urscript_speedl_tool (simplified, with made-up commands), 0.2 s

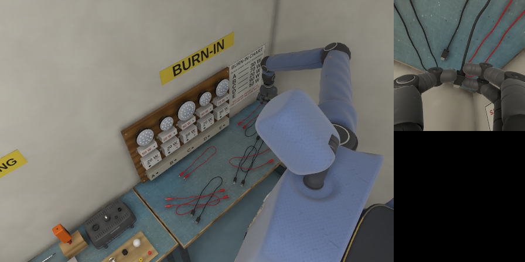R 373 1304 1428, 14 97 18, -91 5 41, 9, tips 0 -16 158, 15 15 157, -15 16 160. Base. Camera 1424, -6 73 68, 100 8 0

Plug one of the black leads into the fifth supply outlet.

speedl(in_tool([0.073, 0.006, -0.195, -0.14, -0.01, -0.57]), a=5)
rq_move(255)
set_thumb([0.000, 0.005, -0.002])
set_index([0.000, 0.000, 0.000])
set_middle([0.000, 0.000, 0.000])
set_base([0.000, 0.000, 0.00])
